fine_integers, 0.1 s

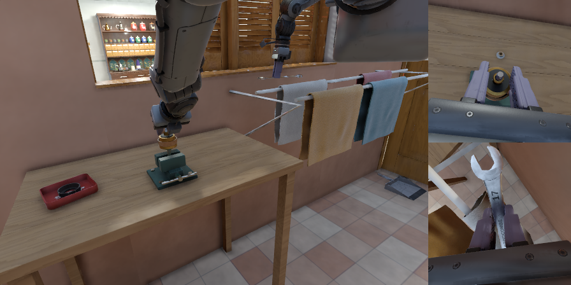R 339 -410 257, 12 7 -99, 50 -87 0, 18. L 509 229 165, 65 -49 -59, -60 -80 0, 33. Base. Camera 65 742 370, 45 -82 -36, -88 -46 -4
33931,-41011,25702,-29969,-7994,-2067,1804,50881,22871,16530,24353,-8127,12401,3344,0,0,0

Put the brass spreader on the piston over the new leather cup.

33937,-41008,25752,-29972,-7994,-2064,772,51166,22697,18456,24738,-7867,12155,3344,-3,7,3
